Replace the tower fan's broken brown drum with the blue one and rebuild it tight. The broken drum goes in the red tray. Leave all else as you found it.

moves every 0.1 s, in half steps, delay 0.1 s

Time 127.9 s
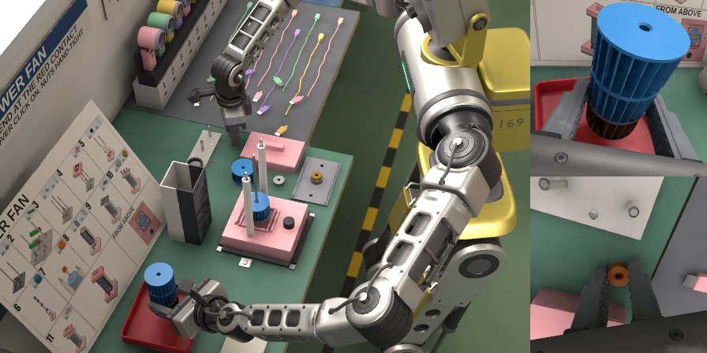C548 R467864609500600500481500598018e513774653 L436844486429542556562500578053e532784433

hold
L502508502
L502516500
L502530500
L500540500
L500538502
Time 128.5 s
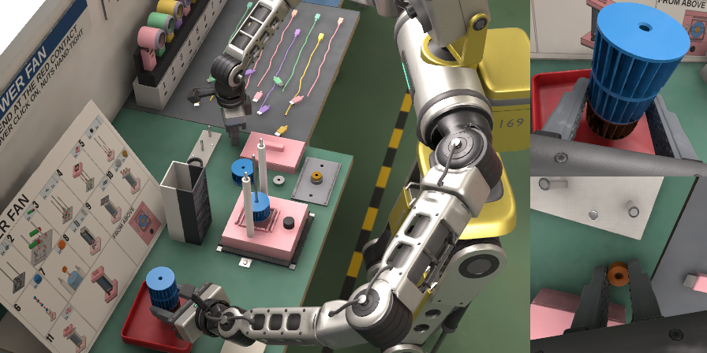C548 R467864609500600500481500598018e513774653 L436849486429542557562500578053e532786434

L500528500
L500520500
L498512502
hold
L500502500
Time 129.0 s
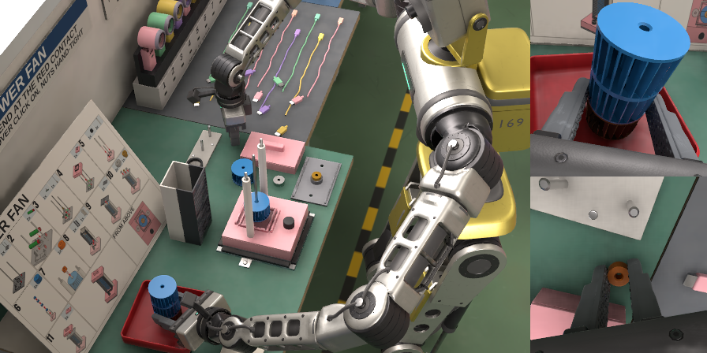C548 R467864609500600500481500598018e513774653 L436855486429542557562500578053e532791437

hold
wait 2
L498500500500500500519
hold
hold
L500502500
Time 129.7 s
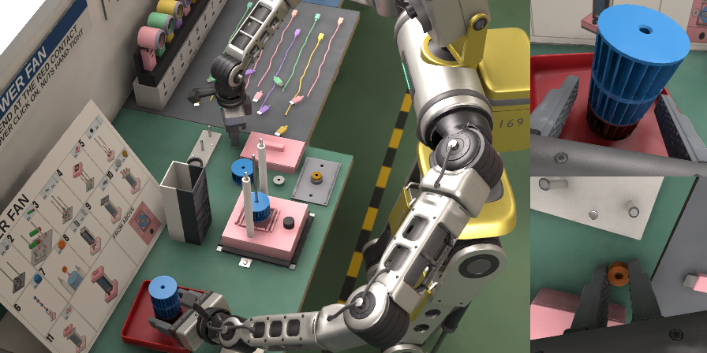C548 R467864609500600500481500598018e513774653 L436855486429542557562500578072e532791437

L500498500
L500488500
L500476500
L500468500
L498466502
L498472500
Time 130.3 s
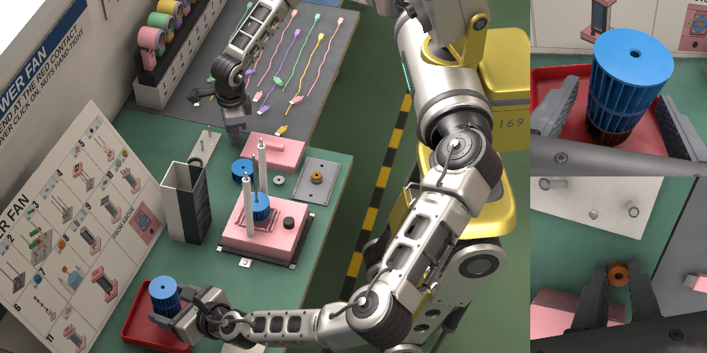C548 R467864609500600500481500598018e513774653 L436849486429542557562500578072e533788435

L500482500
hold
hold
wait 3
L500502502500500500476
hold
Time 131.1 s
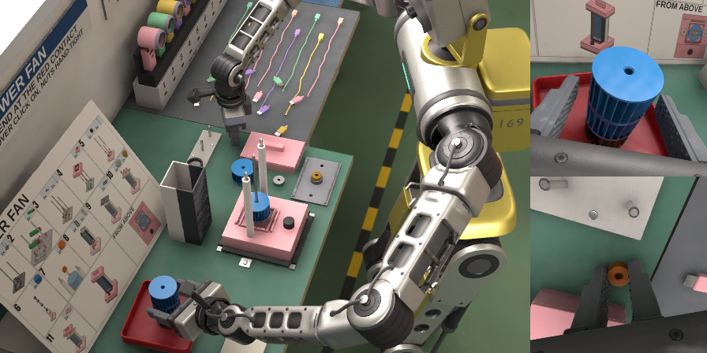C548 R467864609500600500480500598018e513774653 L436846486429542557562500578072e533785433

hold
L498500500
hold
hold
L500494502
L500482500
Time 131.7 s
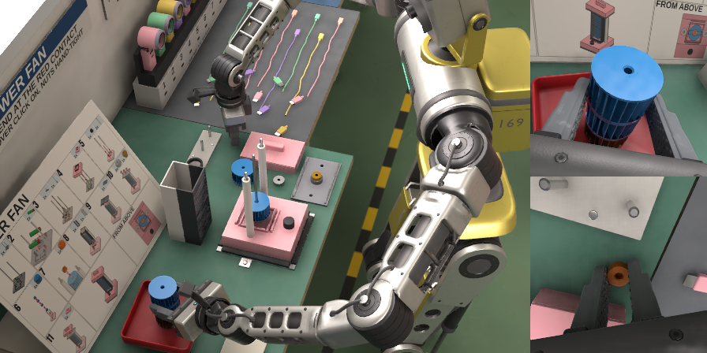C548 R467864609500600500481500598018e513774653 L436846486429542557562500578053e533785434

L500470500500504500500
L499460504500510500500e491458493
L503448509500516500500e485446494
L506434511500524500500
L514424516500530500500
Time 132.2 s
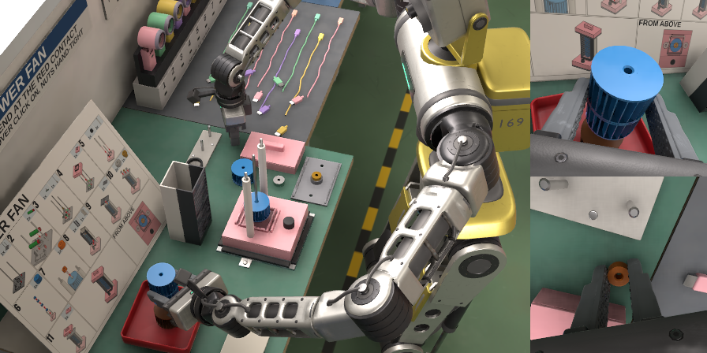C548 R467864609500600500481500598018e513774653 L437835487434542563569500572053e531777432

L521416523500532500500
L525416532500534500500
L530420539500538500500
L537426548500538498500e489450508
L542432555500536500500
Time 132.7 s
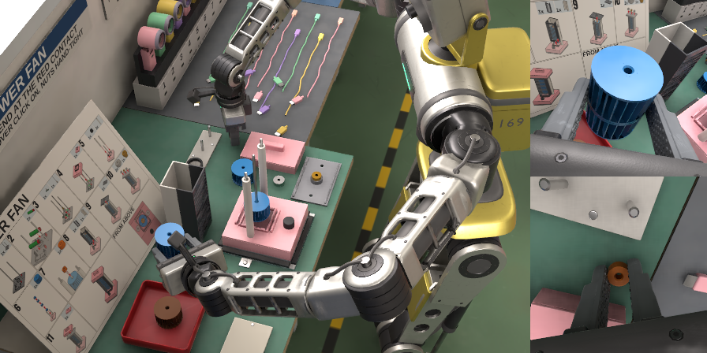C548 R467864609500600500481500598018e513774653 L444813495458542580589500546053e530761431

L547440562500536500500
L551448564500536500500
L552456569500534500500
L556462571500532500500
L558468572500532500500e483478518
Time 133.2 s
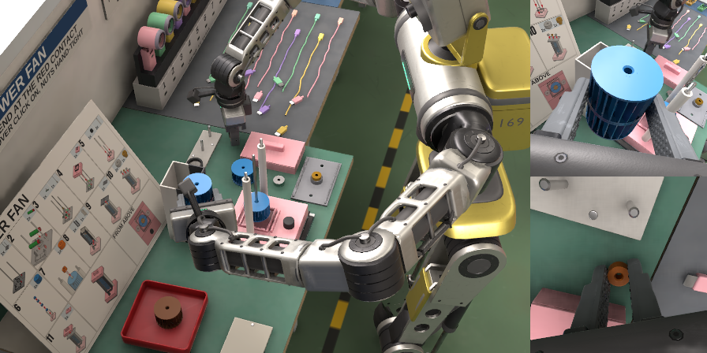C548 R467864609500600500481500598018e513774653 L458798512486543589599500515053e527752433

L558470572500532500500e481476521
L558472572500532498500e478482523
L558474572500532498500e476484527
L554480567502530500500e475484529
L548486558502528500500e473490530
